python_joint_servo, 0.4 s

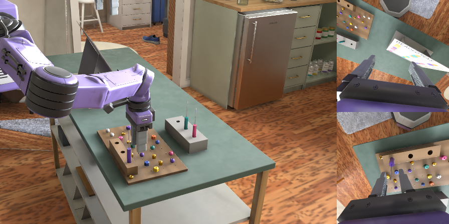R joints 110 101 53 124 -77 -92 69, 380 -418 100, 0 -1 -100, 25 97 -1, 34. L joints 148 -1 36 72 9 -95 63, 562 43 402, 0 0 -100, 0 100 0, 94. Torso joints 801. Base. Camera -214 -1242 721, 58 68 -45, 77 -64 4
right.servo_j([1.926, 1.756, 0.921, 2.170, -1.337, -1.602, 1.196])
right.gripper.move(0.034)
left.servo_j([2.575, -0.014, 0.623, 1.265, 0.165, -1.654, 1.101])
left.gripper.move(0.094)
torso.move(0.801)
base.move(0.000, 0.000, 0.000)

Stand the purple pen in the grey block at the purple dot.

right.servo_j([1.899, 1.830, 0.908, 2.242, -1.398, -1.597, 1.206])
left.servo_j([2.575, -0.014, 0.623, 1.265, 0.166, -1.654, 1.102])
base.move(0.000, 0.000, 0.001)
